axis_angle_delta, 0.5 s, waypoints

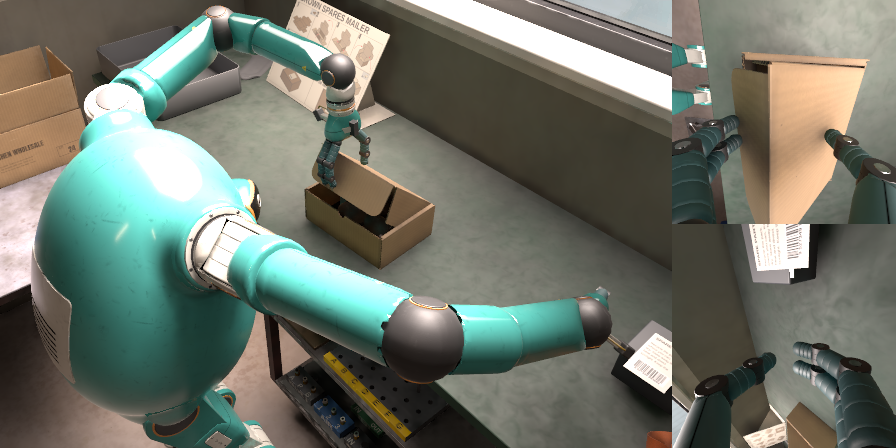R 514 -540 158, 69 28 -67, -70 -1 -72, 17, tips 0 -17 144, 12 18 145, -12 17 145. L 464 52 162, 5 -8 -100, 99 9 4, 93, tips 0 54 146, 12 -56 147, -12 -54 147. Base. Camera -275 -849 982, 47 60 -64, 79 -62 0

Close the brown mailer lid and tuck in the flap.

right position: -1.0 -7.1 -2.3; rotation: -0.31 -0.84 -0.45 14.5; gripper: 2.4; thumb: 0.0 -0.4 0.2; index: 0.0 0.2 0.2; middle: 0.0 0.3 0.2
left position: 0.0 0.0 -1.8; rotation: 0.10 -0.99 0.00 11.7; gripper: 7.1; thumb: 0.0 -0.5 0.0; index: 0.0 0.5 0.0; middle: 0.0 0.7 0.0
base: 0.0 0.0 0.0
